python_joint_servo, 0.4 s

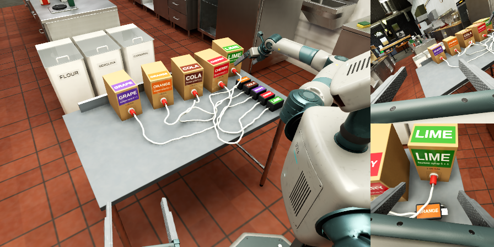R joints 98 131 -94 87 -104 51 26, 145 -979 152, 40 -54 -74, -88 -45 -15, 128. L joints 29 22 3 127 -91 75 -36, 548 104 311, 34 -94 -7, -91 -31 -28, 128. Torso joints 711. Base. Camera 391 415 881, 7 -74 -67, -100 -8 -2
right.servo_j([1.712, 2.283, -1.642, 1.525, -1.814, 0.882, 0.451])
right.gripper.move(0.128)
left.servo_j([0.499, 0.385, 0.046, 2.222, -1.589, 1.305, -0.637])
left.gripper.move(0.128)
torso.move(0.711)
base.move(0.000, 0.000, 0.000)

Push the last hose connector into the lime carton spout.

right.servo_j([1.670, 2.292, -1.612, 1.567, -1.841, 0.911, 0.473])
left.servo_j([0.500, 0.385, 0.045, 2.222, -1.590, 1.305, -0.636])
